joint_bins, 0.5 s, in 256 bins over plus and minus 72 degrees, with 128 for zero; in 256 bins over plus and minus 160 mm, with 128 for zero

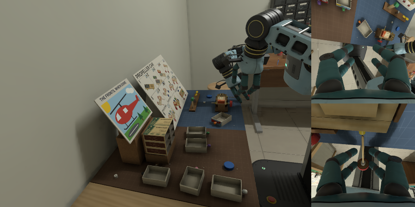R joints 76 21 -81 102 -71 94 -9, 307 14 33, -50 13 -86, -3 -99 -14, 24, tips 19 -20 131, 19 20 131, -19 21 132, -19 -21 131. L joints 97 94 -65 128 -58 93 -33, 342 282 201, 16 -37 -91, 24 -88 40, 42, tips 19 28 131, 19 -29 131, -19 -29 131, -19 29 131. Torso joints 564. Base. Camera 405 947 450, 35 -84 -41, -94 -32 -14

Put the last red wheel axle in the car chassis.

128 128 128 125 128 129 126 55 128 128 128 128 128 128 128 128 128 128 128 128 128 128 128 128 128 128 128 96 128 128 128 128 128 128 128 128 128 128 128 128 128 128 128 128
